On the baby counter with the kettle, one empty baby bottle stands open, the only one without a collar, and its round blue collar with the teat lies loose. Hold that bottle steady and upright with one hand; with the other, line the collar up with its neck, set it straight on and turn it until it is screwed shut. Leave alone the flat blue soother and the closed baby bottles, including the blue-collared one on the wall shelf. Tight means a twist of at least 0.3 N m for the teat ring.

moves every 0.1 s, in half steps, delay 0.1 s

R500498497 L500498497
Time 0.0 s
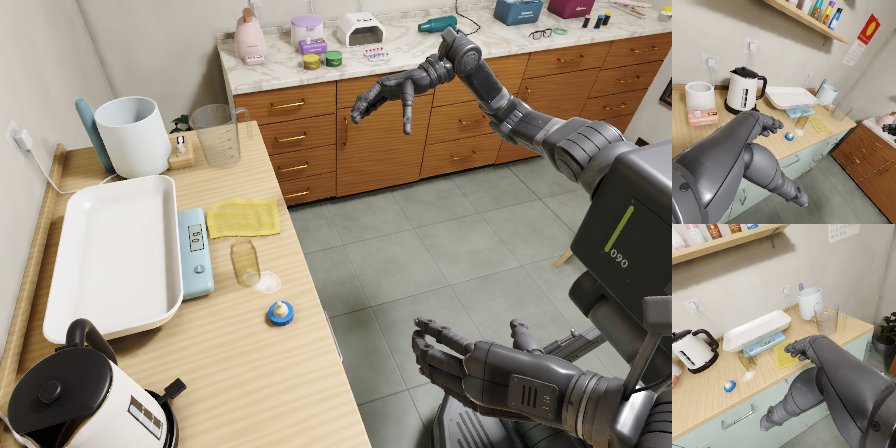C545 R524618448464561429409495542096t515488623i521606624m504606625r487607622l472604602e617646493 L538610319495555583600504504096t515512623i521394624m504394625r487393622l472396602e605648251

hold
Li501500500r500511501l500502501
L502500499i502500500m501500500r500542494l502524507
Li502500500m502500500r502563467l506554496
Lr503549448l507560468
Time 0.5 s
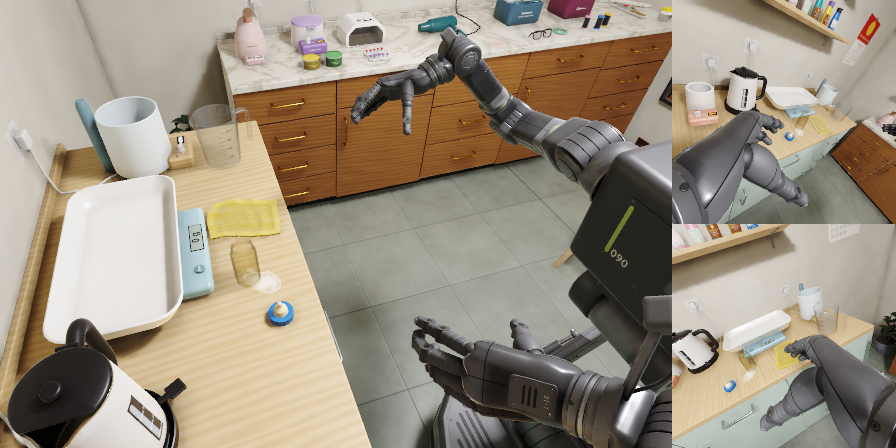C545 R524618448464561429409495542096t515488623i521606624m504606625r487607622l472604602e617646493 L538611319495555583600504504096t515512623i523395624m505394625r488440612l474426609e605648251

Lr502521458l505536455
Ll501510466
Ll500499485
Lr500500498
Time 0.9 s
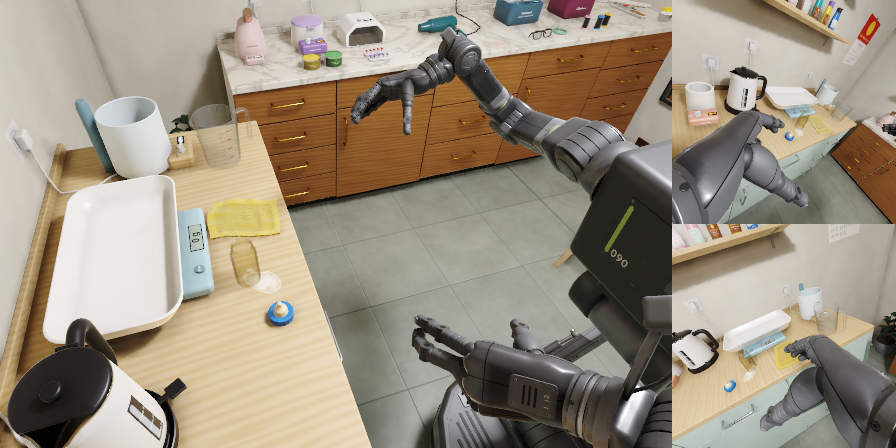C545 R524618448464561429409495542096t515488623i521606624m504606625r487607622l472604602e617646493 L538611319495555583600504504096t515512623i523394624m506394625r490461570l478462562e605648251

Lr500500498l500499497
Ri501500500r500489501l500498501 Lr500500498
Ri502500500m501500500r500458494l502476507 Lr500500498
Rm502500500r502437467l506446496
Rm502500500r503451448l507440468 Lr500499499l501500500
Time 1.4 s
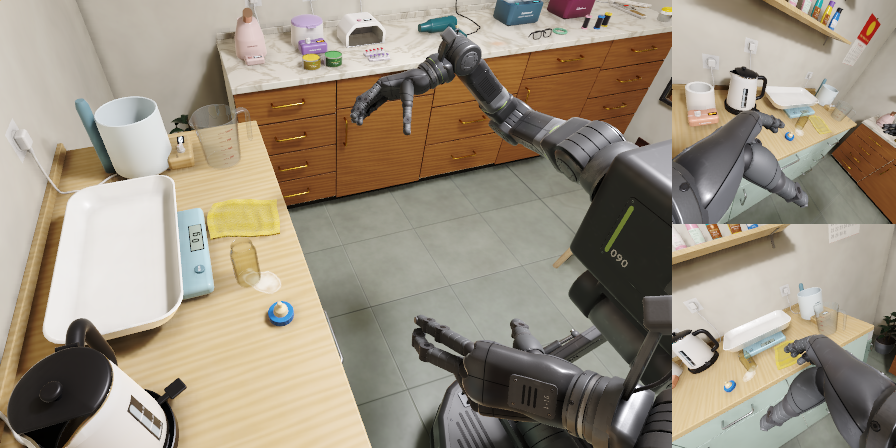C545 R524618448464561429409495542096t515488623i523605624m505606625r487575619l473587608e617646493 L538611319495555583600504504096t515512623i523394624m506394625r490461567l478461560e605648251

Ri501500500l505464455 Lr500499499
Rl501490466
Rl500501485
Rr500500498
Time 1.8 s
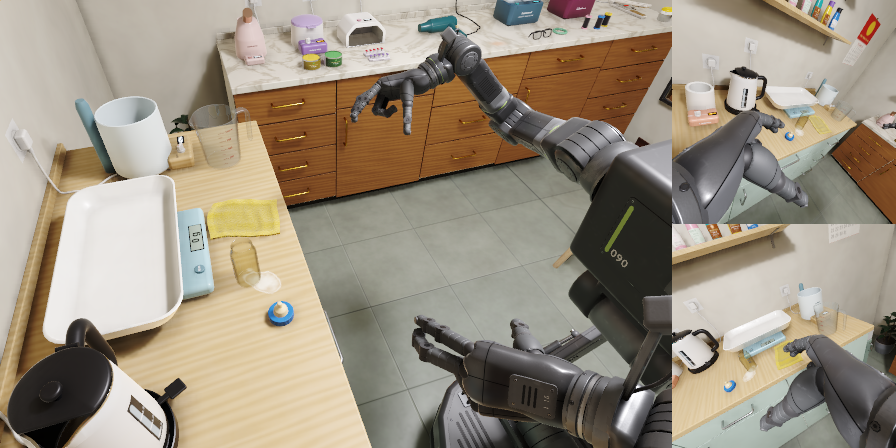C545 R524618448464561429409495542096t515488623i524605624m506606625r490539571l479538564e617646493 L538611319495555583600504504096t515512623i523394624m506394625r490460566l479461559e605648251

R500502497r500501496l500501497e495512497 L500504497
R499516498r500501496e481536490 L497518497e499516496
R499532498r500500498e471562485 L497534497e496532493
R497548497502500499500r500500499e469576482 L497550497502500499500e495546491
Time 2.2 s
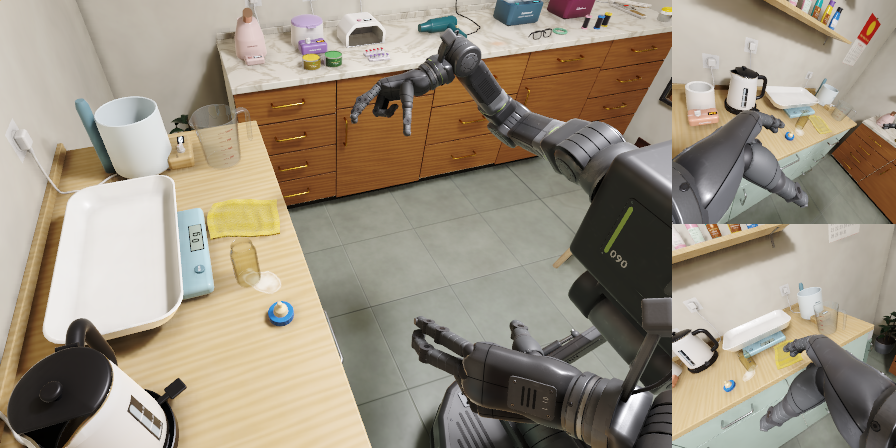C545 R524621448464561429409495542096t515488623i524605624m506606625r490540567l478539560e614652491 L538613319495555583600504504096t515512623i523394624m506394625r490460566l479461559e605651251

R497556497e472582479 L497558497e497554490
R499554496e473578481 L499556496e497552490
R500550497e476572484 L500550497500500500500e492550491
R500544497500500500500e477564486 L502544499e489546491
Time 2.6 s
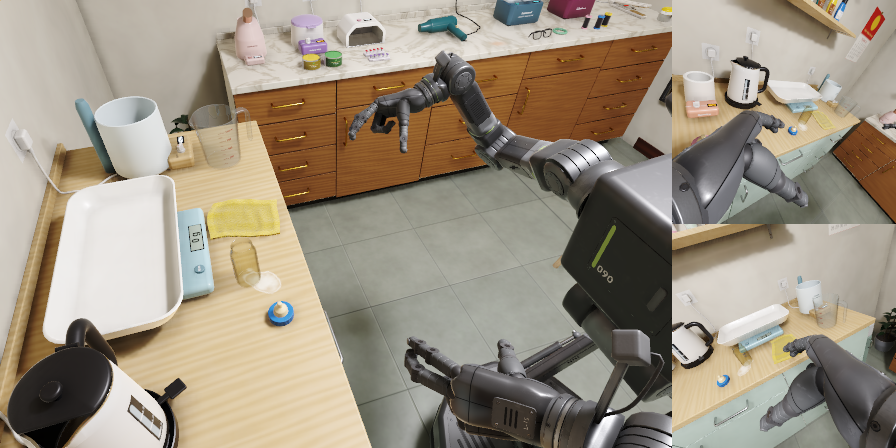C545 R523632448464561429409495542096t515488623i524605624m506606625r490540566l478539559e609668488 L538625318495555584600503504096t515512623i523394624m506394625r490460566l479461559e604662249

R502540499e477560488 L502542499e487544490
R502538499e474560488 L500540497e488544489
R502540499e473562487 L503540497e488544489
R503536497e473560487 L503536497e487540488
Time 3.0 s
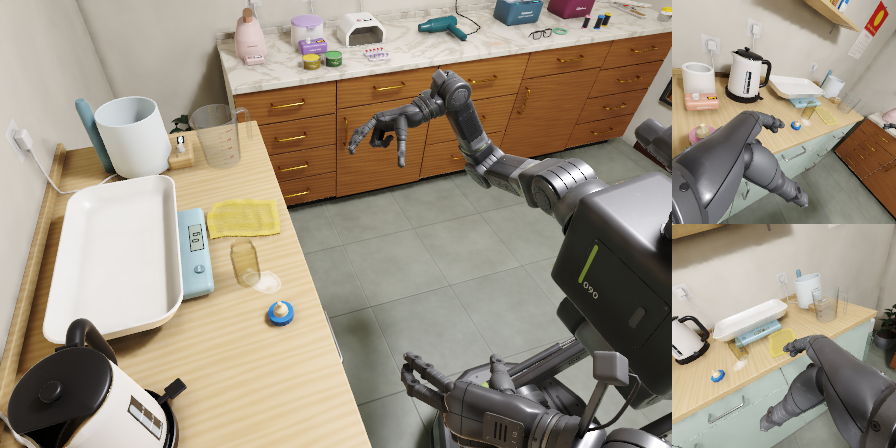C545 R523642448464561429409496542096t515488623i524605624m506606625r490540566l478539559e604681485 L537634319495555583600503504096t515512623i523394624m506394625r490460566l479461559e602672246

R506524498e468550491 L504524499e481532487
R507508499498500501500e471534494 L507508499e485516489
Re483514496 L506496500500500503500e493502492
hold
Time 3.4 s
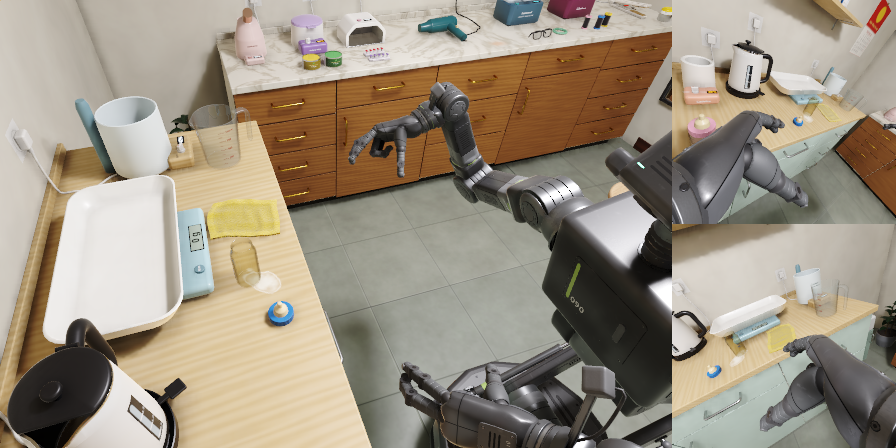C545 R523646448464560429410495542096t515488623i524605624m506606625r490540566l478539559e598688483 L538638319495555583600503504096t515512623i523394624m506394625r490460566l479461559e599675244

L504500499
hold
hold
R485504489t500504501i500493501m500496500 L484504509496500498500t500496501i500507501m500504500
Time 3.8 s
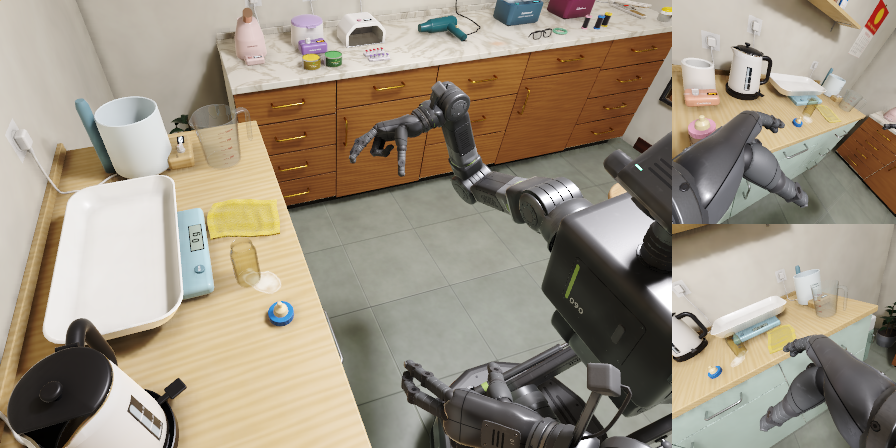C545 R524646448464560429409495542096t515488623i524605624m506606625r490540566l478539559e598688483 L538638319494555583600504504096t515512623i523394624m506394625r490460566l479461559e599675244

R467508481498500501500t500510501i500492501m500490500 L464506523490500498500t500490501i500513501m500510500
R445514470494502502500t500508501i500493500m500490500 L440510541485500497500t500489501i500513500m500512500
R432520464493504504500t500506500i500496500m500495500 L424512550482498497500t500494500i501504500m500511500
R427522458493504504500t500504500 L415514555480496499500t500495500i501502500m500505500
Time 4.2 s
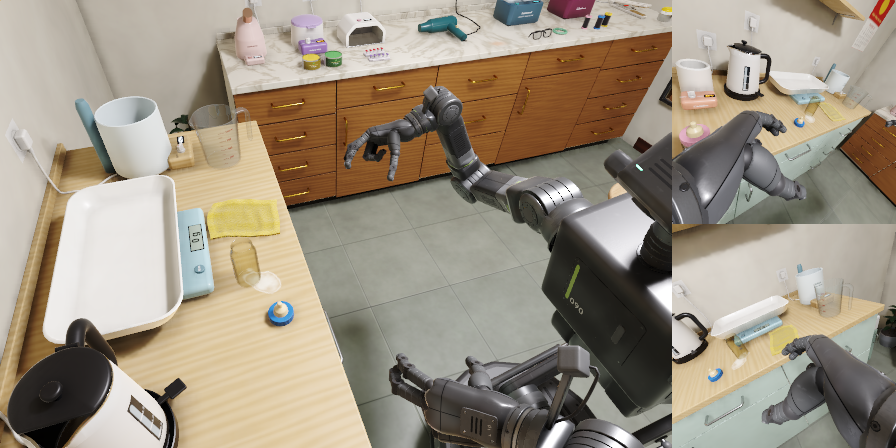C545 R516648444463559428410496543084t515497624i524596625m506597625r490540566l478539559e597687484 L530640324495561579600503504080t515502624i523409625m506405625r490460566l479461559e590671250

R425520456491504502500t500501500m500499500 L416514556480496499500t500496500i500503500m500501500
R425520456491504502500 L416516556480498499500t500486501i499508500m500504500r500500498l500500498
R425520456491504505500 L418516558477498498500t500497500i500501500m500502500r500500499l500501500
R425520456491506505500 L419518556477496498500t500502500i500498500m500501500l500500501
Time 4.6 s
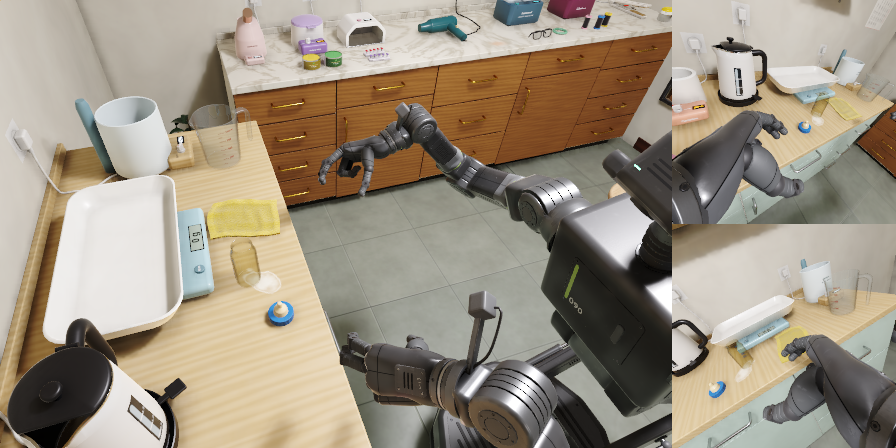C545 R500653435461554426411497545082t515498624i524595625m506596625r490540566l478539559e592682485 L512644336496572569600501505066t515492625i523413625m506410625r490460565l479461558e577663263

R425520456491506502500e468450512 L419520556479496500500r500500501l500500501
R425520453491504502500 L419524556480496499500
R427520455493504504500 L421526558480496499500i500499500
R432520458493504504500e457452500 L428526554480496499500
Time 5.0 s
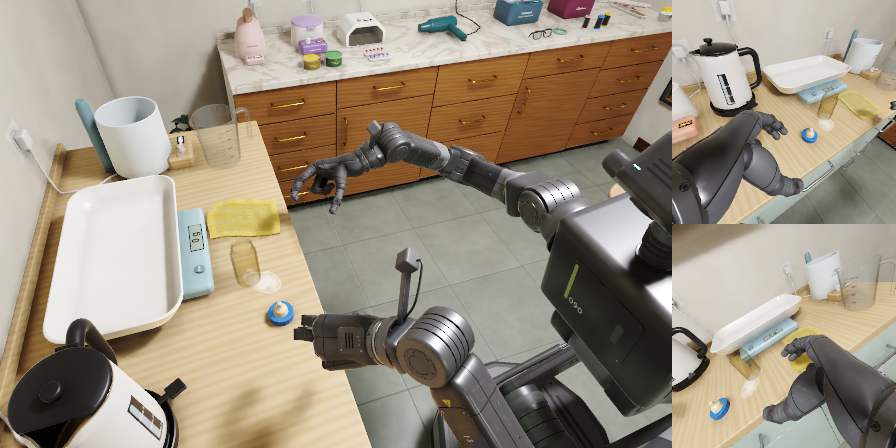C545 R484658426458549424412498547082t515498624i524595625m506595625r490540566l478539559e585671487 L495649347496582557600500506072t515497625i524410625m506410625r490460566l479461560e568655278

R436520463493504504500e446492480 L432528553480498499500
R438520461493504504500e439540460 L438532553482498500500e480446578
R434522454491504502500e431564441 L436544558480498499500e485436584
R437520448493504504500e434560435 L444546551482496500500e491440587
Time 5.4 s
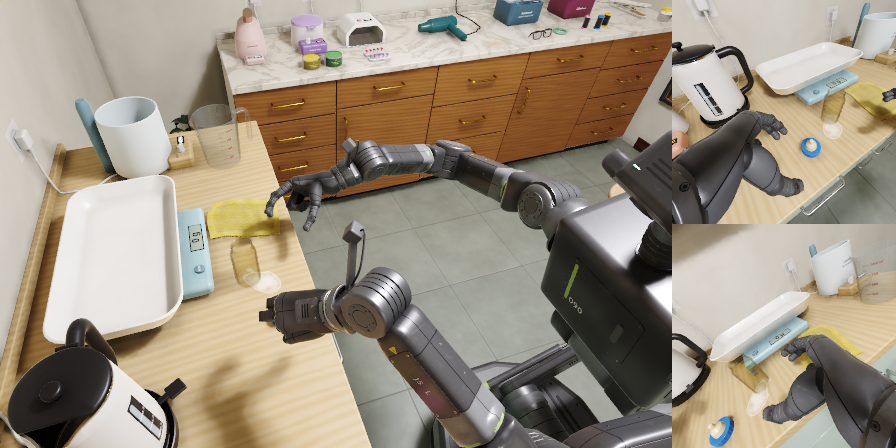C545 R470662418455544422413499550082t515498624i524595625m506595625r490540566l478539559e573675480 L481656358498589545600499507072t515497625i524410625m506410625r490460566l479461560e563644295

R447520451494504502500e445548442 L458550544487496500500e495464580
R462514459 L475542532493498501500e500482558
R475510468 L489536520e499494535
R487506479 L498522510e500498516
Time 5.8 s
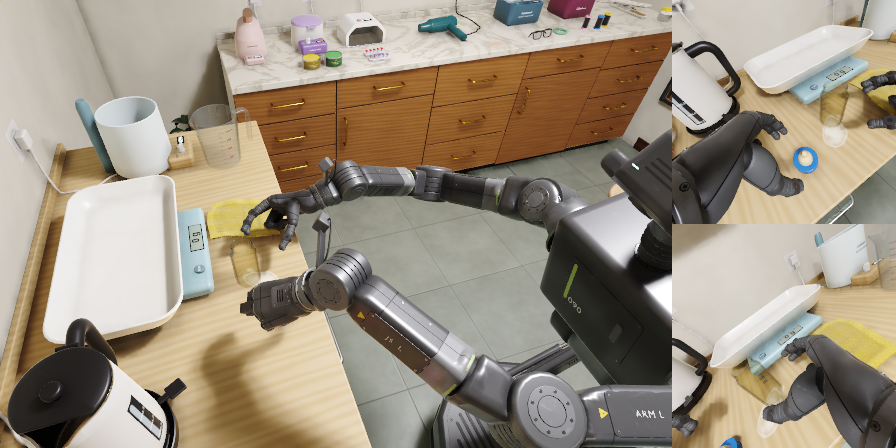C545 R460666409454541422414500551082t515498624i524595625m506595625r490540566l478539559e564682471 L472666366498593537600499509072t515497625i524410625m506410625r490460566l479461560e563639306

L501510504
hold
hold
hold
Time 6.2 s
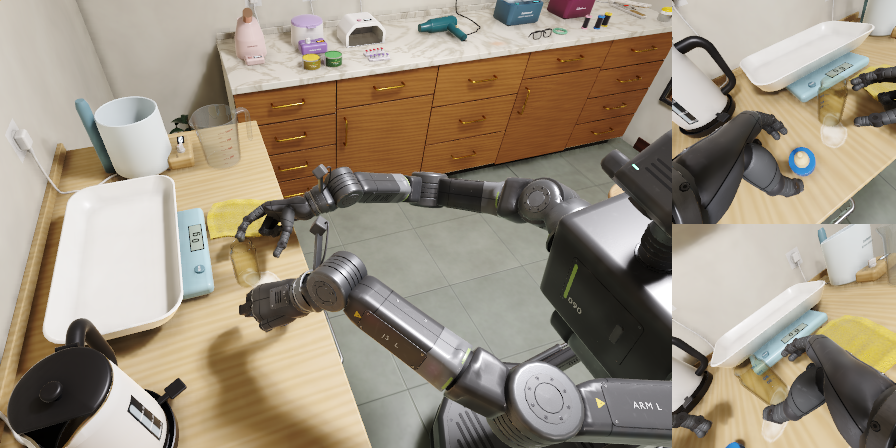C545 R459667407453541422414500551082t515498624i524595625m506595625r490540566l478539559e563683470 L472668367497593538600499509072t515497625i524410625m506410625r490460566l479461560e563639307

R502496499
hold
L506496498
L507496496
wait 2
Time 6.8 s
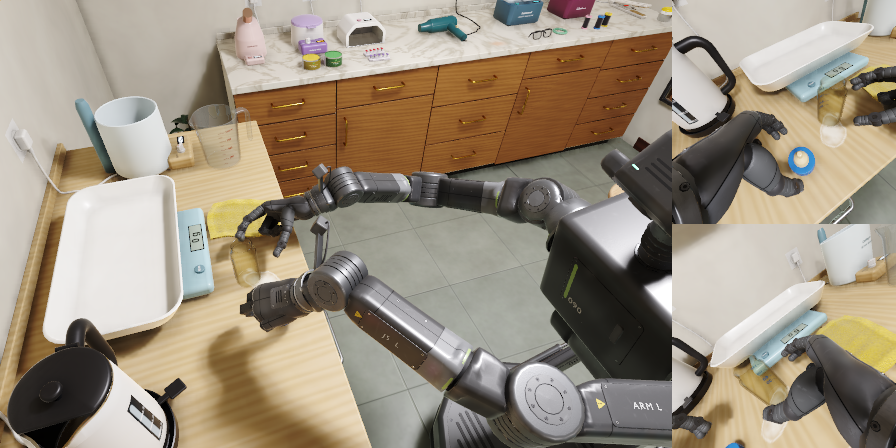C545 R458667408453541422414500551082t515498624i524595625m506595625r490540566l478539559e563683469 L472668367497593538600499509072t515497625i524410625m506410625r490460566l479461560e563639306

hold
R494504484t500504500i500497500m500497500 L503512510494500500500t500498500i500503500m500502500
R484512466t500506501 L501530520487500500500t500496500i500502500e503496540
R476520454498500501500t500520501i500490501m500490500r500501498l501500498 L500544524484500500500t500484500i500508500m500508499r500500498l500500498e502500551
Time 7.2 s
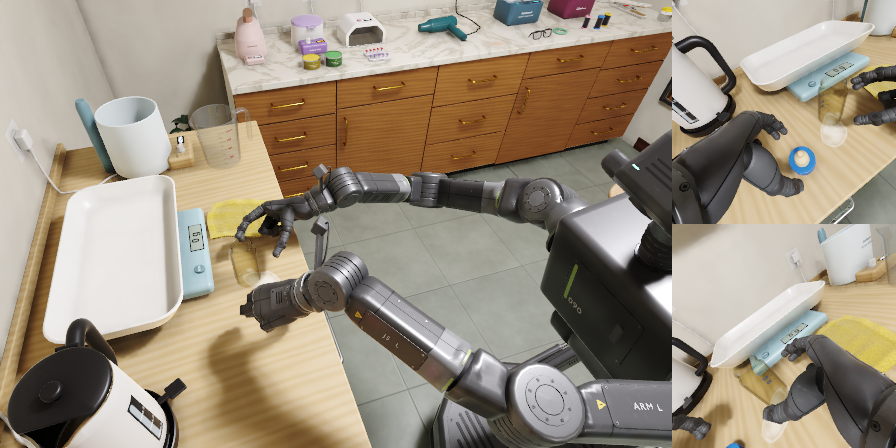C545 R458668406453541422414500551078t515500624i524593625m506594625r490540566l478539559e561684467 L472670368498594535600499509070t515496625i524411625m506411625r490460566l479461560e563639309

R476522454t500504500i500496500m500496500r500501500l501500500 L499546520486500502500t500497500i500504500m501504500r500499500l501500500
R481516463t500504499i500493500m500493500r500500501 L502536514t500496499i500508500m501507500r500500501l500500501
R489508475t500505499i500490499m500490500l500500501 L504524507497500500500t500494499i500511500m500510500r500500501l500500501
R497500487t500509500i500489500m500488500 L504510502t500490500i500511500m500511500
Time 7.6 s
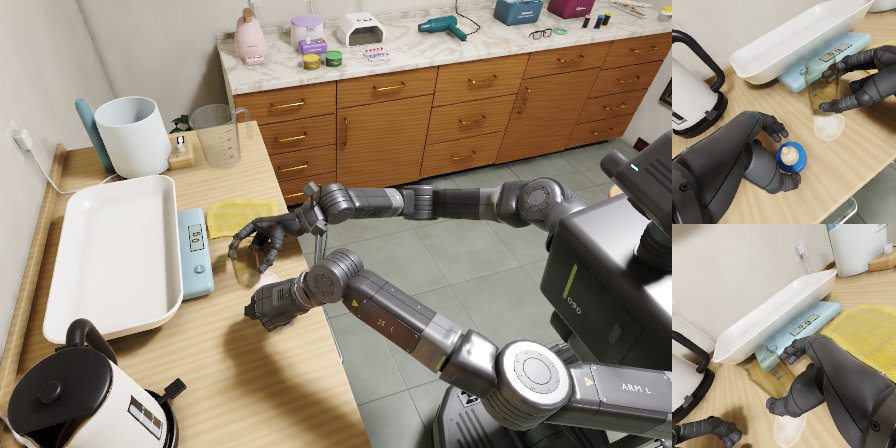C545 R453672398453540421414500551060t515510625i524585626m506586625r490540566l479539559e557688460 L472679372497596528600500509054t515488624i524419625m507419625r490460566l479461560e563641315

Rt500510500i500489500m500488500 Lt500488499i500505499m500505499r500500499l500500499
Rt500510499i500495500m500496499r500500499 Lt502471493i499511497m500511496r500500497l501500497
Rt502529493i499488497m500490496r500500497l500500498 Lt504455484i498520495m499519493
Rt504545484i498480495m500482493 Lt505456483i498522494m499521492r500500497l501499497
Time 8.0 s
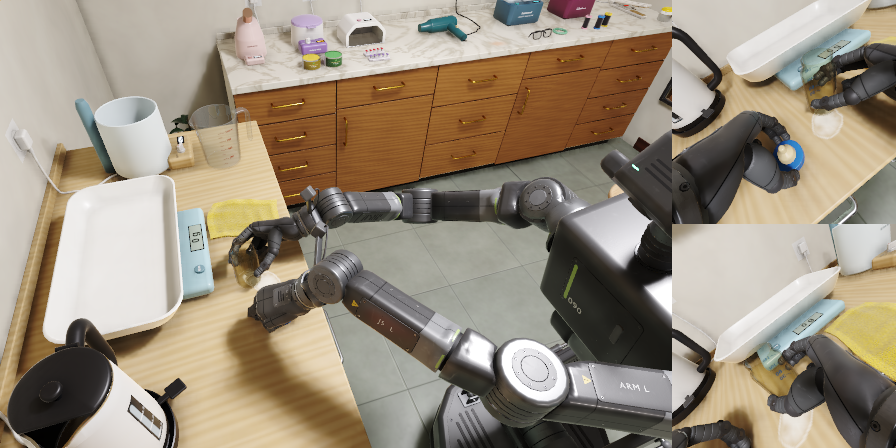C545 R452673397453540422414500551047t515515625i524577626m506577626r490540566l479539559e557688459 L472680372498596528600500509043t515482624i524424625m506423625r490460564l479461558e563641316

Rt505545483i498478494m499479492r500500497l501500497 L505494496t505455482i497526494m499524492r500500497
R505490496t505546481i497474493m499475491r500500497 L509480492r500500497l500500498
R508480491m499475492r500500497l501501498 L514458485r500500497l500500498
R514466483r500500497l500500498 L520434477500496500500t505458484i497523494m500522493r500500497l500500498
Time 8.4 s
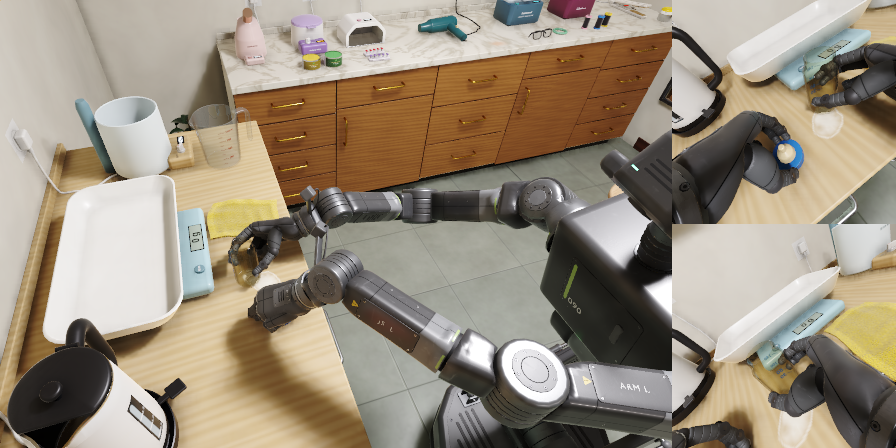C545 R452672396453540422414500551044t516518624i524577625m506577625r490540562l479539556e556688459 L472678372498596527600500509042t515481624i524425626m506424625r490460561l479460555e563639313

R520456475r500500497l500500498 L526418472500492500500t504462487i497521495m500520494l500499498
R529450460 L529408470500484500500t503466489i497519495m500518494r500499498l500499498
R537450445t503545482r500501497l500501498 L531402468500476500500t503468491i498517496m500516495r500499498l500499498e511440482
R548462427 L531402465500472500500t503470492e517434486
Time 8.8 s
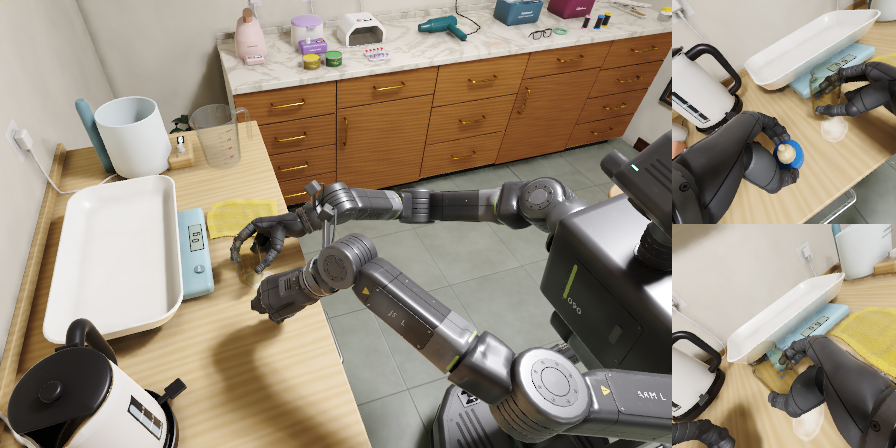C545 R456665392453540422414500551044t516518624i523577625m505577625r491540559l479540554e554687457 L476664367496596527599500515043t515482624i524424626m506424625r490460558l478459553e564632307

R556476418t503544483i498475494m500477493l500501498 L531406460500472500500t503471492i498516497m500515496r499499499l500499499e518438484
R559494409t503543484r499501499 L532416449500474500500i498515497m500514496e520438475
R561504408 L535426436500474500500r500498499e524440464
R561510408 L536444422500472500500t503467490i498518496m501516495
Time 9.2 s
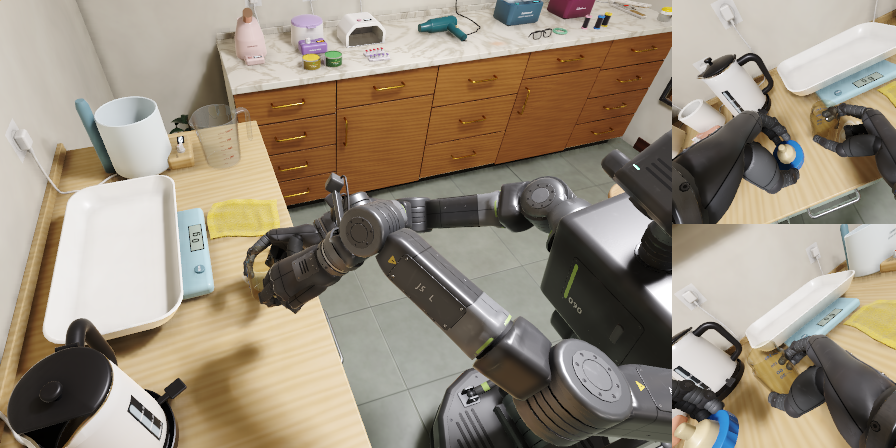C545 R467660374453540422414500552044t516518624i523577625m505577625r490541557l478541551e550690446 L482643357490596526593500536043t515482624i524424626m505424625r490458556l478458551e569615300

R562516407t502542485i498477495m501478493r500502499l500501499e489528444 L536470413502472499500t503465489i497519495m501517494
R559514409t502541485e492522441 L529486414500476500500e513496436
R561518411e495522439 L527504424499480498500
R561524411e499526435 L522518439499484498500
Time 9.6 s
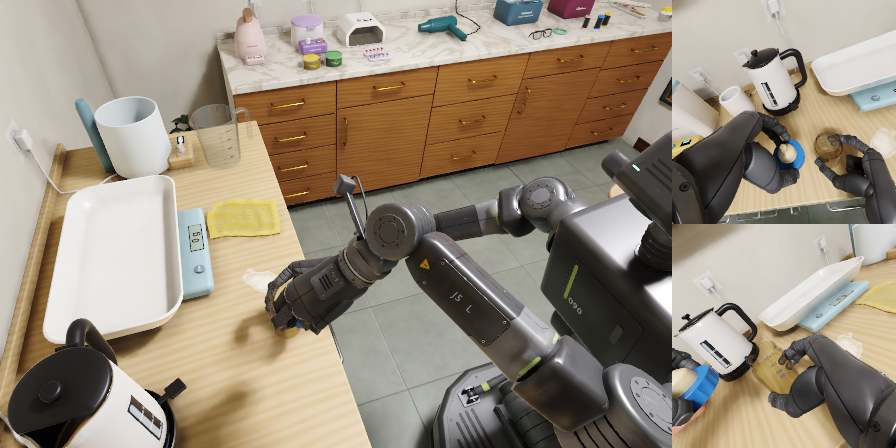C545 R480664355453540422414500552044t515518624i523577625m507577625r490543556l478542551e548695434 L488638341485596524585501552021t516469622i523432624m506433622r490457556l478458551e572613286

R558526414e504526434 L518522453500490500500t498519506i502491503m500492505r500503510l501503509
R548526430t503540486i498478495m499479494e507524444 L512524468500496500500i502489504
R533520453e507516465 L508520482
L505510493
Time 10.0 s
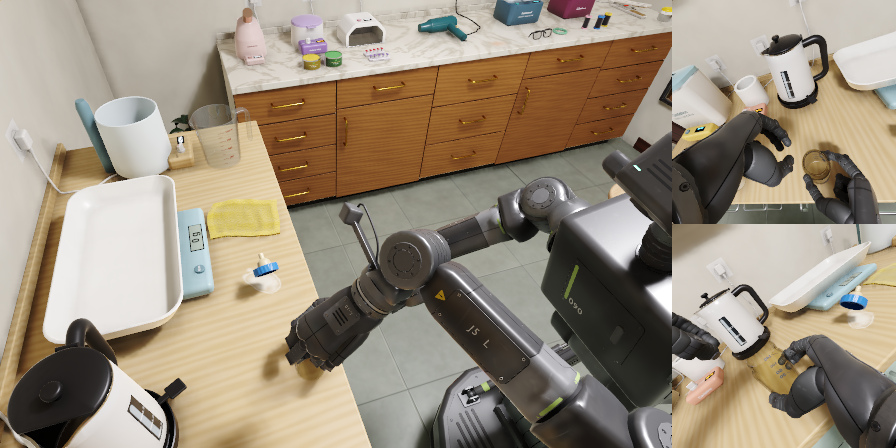C545 R490669340453540422414500552044t514518624i524576625m506577625r490543556l478542550e550700423 L491643332484596523582500558026t515472624i524431625m506431625r490460565l479461559e574615279

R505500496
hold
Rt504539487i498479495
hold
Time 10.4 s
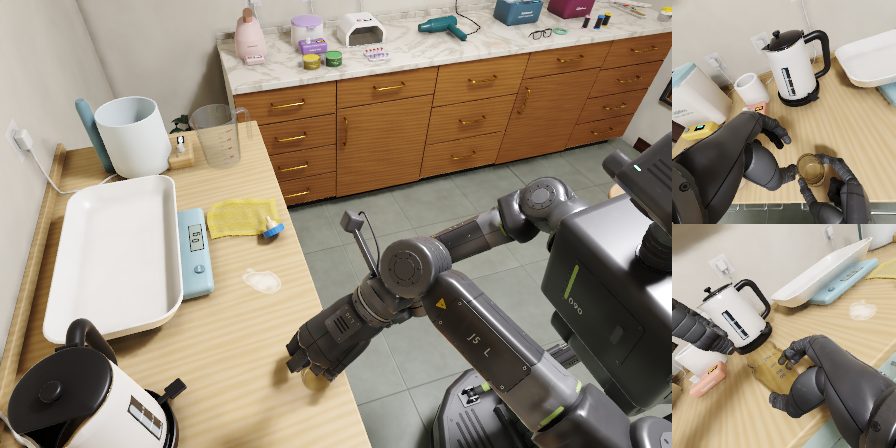C545 R491670338453540422414500551044t514518624i524576625m506578625r490543556l478542550e550700423 L491644332484596522582500557032t515477624i524430625m506430625r490460566l479461560e574615279

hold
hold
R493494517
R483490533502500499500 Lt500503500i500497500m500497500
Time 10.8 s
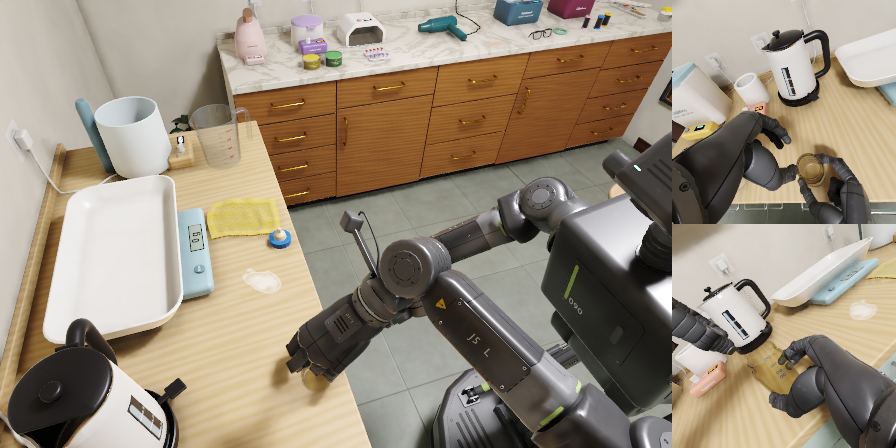C545 R491670338453540422414500551044t515517624i524576625m506577625r490543556l478542550e550700424 L491644332484596523582500557032t515477624i524430625m506430625r490460566l479461560e574615279

R472488556 Lt500508500i500491500m500491500
R464486568503500497500e499480557 Lt500513500i500486500m500487500
R457488582503500497500e501476568 Lt500516500i500484500m500484500
R454488587503500497500e505474570 Lt500518500i500483500m500483500
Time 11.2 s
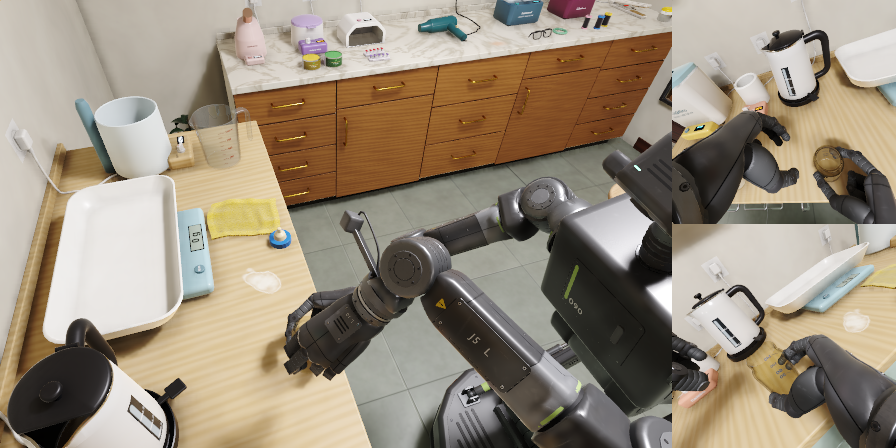C545 R484668350454542422414501551044t515517624i524576625m506577625r490543556l478542550e550696435 L491644332484596523582500557053t515487624i524419625m506419626r490460566l479461560e574615279

R452494589502500496500e511478567 Li500489500
R451494590503500497500e514476565
R451498590503502497500e514476562 L498502504504500502500t500502500
R452500589503502497500 L495506512510502505500
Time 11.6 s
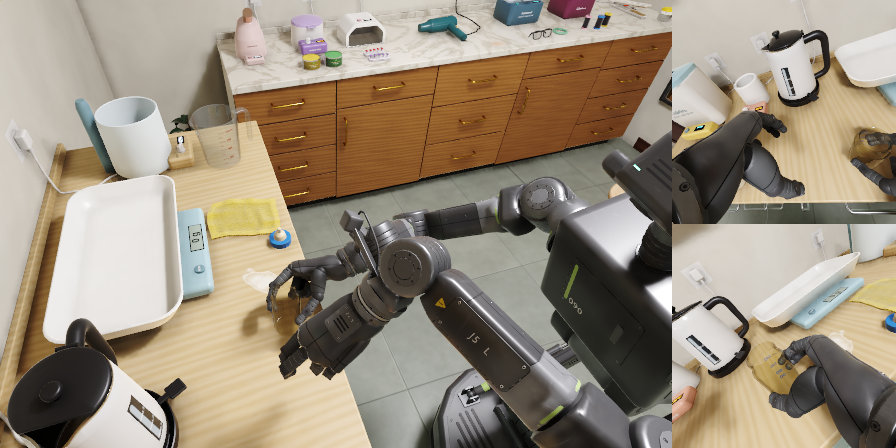C545 R474668369455545423414502551044t515517624i524576625m506577625r490543556l478542550e552692448 L491644332484596523582500557082t515502624i524405626m506405626r490460566l479461560e574615279

R452504589t505539487 L489512520512504508500
R455506586 L485514526516504510500
R465510570 L484518530519504510500
R475514548 L485518531520504511500
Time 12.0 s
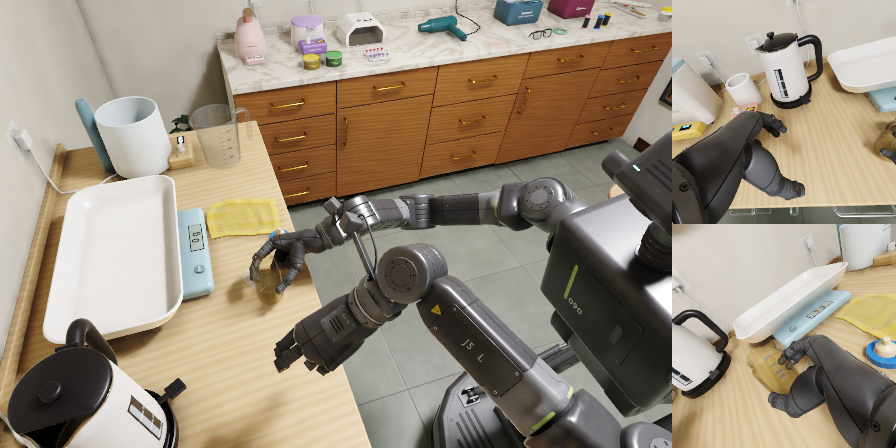C545 R464669386455546423414502552044t516517624i524576625m506577625r490543556l478542550e556688458 L488647337480593532583499555082t515502624i524405626m506404626r490460566l479461560e572620278

R487514527 L484518530520504511500
R493514514500500500500t502531492i498484497m500485496 L484518530520504511500
Rt500511498i499494499m500495499 L482518531520504511500
R501496502t500499500i500501500m500501500 L483518533520506511500e491526502
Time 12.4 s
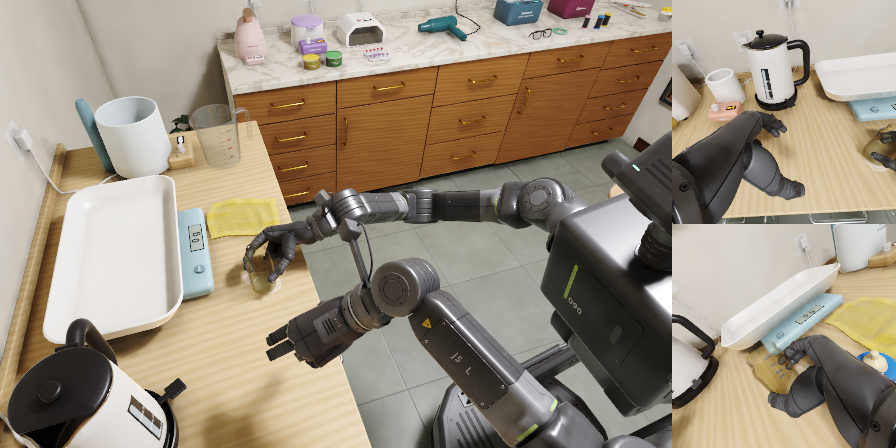C545 R461673392455546423414502552045t516517625i524576625m506577625r490543556l478542550e558688460 L484651344474585545585498553082t515502624i524405626m506404626r490460566l479461560e570627278

R509482511504498499500t500499500 L483516533520506511500
R514466519507494499500t500499500i500502500m500502500e500468524 L485518531518504511500
R517460523517488498500t500499500i500502500m500502500 L485518531518504511500
R514462522527482498500t500495499i500505500m500506500r500499501l500499501 L485518534520504511500
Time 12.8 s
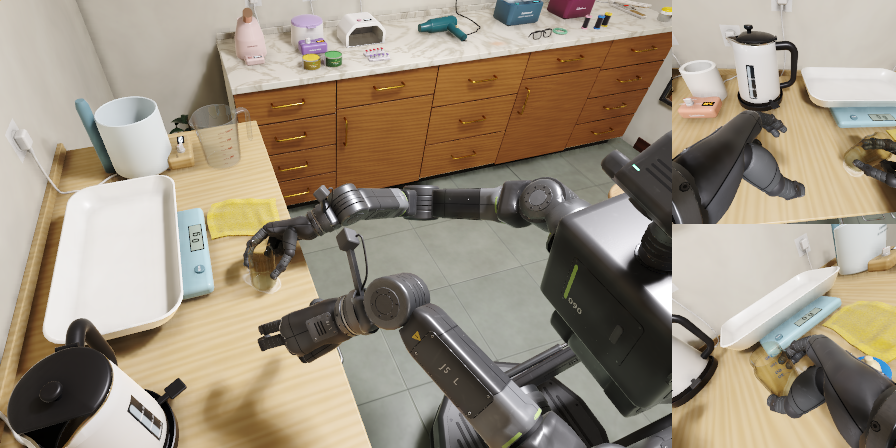C545 R462669395457549424413501549050t516514625i524578625m506579625r490543556l478542550e558683464 L480654351470577557587498550082t515502624i524405626m506404626r490460566l479461560e569632278

R511466522531478497500t500491500i500510500m500510500r500499502l501497503 L483518533520504511500
R510468523534478497500t500489500i500513500m500512500r500498506l500499504 L482518531520504511500
R511470525534478497500t499493500i500508500m500507500r500499504l500499503 L482518531520504511500
R511474525533478495500i500502500m500501500r500499507l501499505 L483518533519504510500
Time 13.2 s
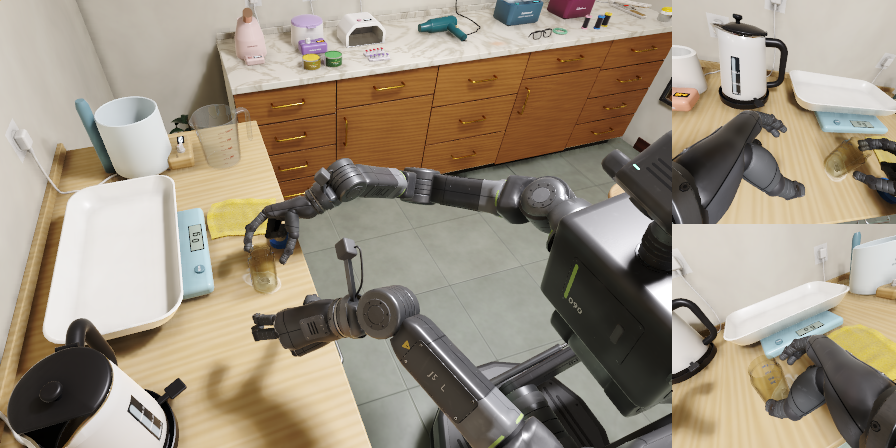C545 R464663400469566431407493535071t516504624i524591626m506591626r490541560l478540554e555673467 L476658359466565568589498546082t515502624i524405626m506404626r490460566l479461560e567640280

R511476528531476497500l501499504 L485518534519504510500
R509480529534476497500r500499503l501500504 L485518534520504511500
R509484532534478497500r500500501 L485518534520504511500
R508488530531478497500t500501500r500500501l500500501 L485518534519506513500e492538525
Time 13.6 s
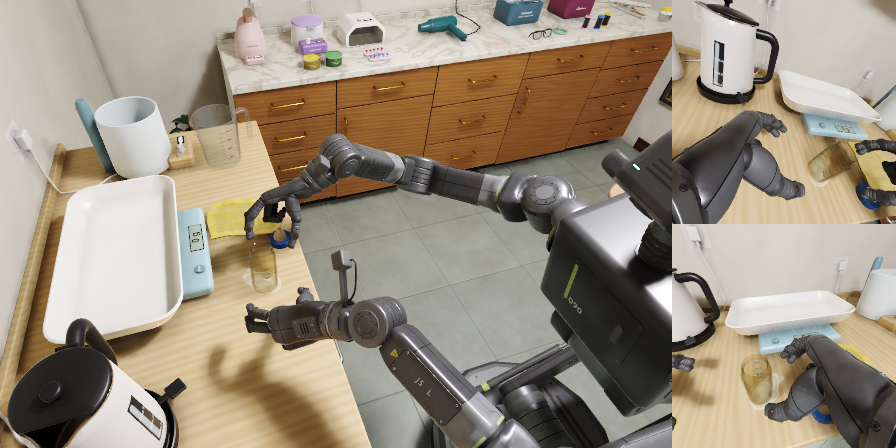C545 R466660406481581445402490518073t515503624i524591626m506590626r490540565l479539559e553667468 L472662366464553577590498543082t515502624i524405626m506404626r490460566l479461560e566649284

R506490532531478497500 L485518534519506513500e495538528
R506494532534478497500 L485518534519504510500e495538531
R506494532534478497500 L486514533517502507500e495526534
R505502530533478495500 L488514529511502506500e495510534
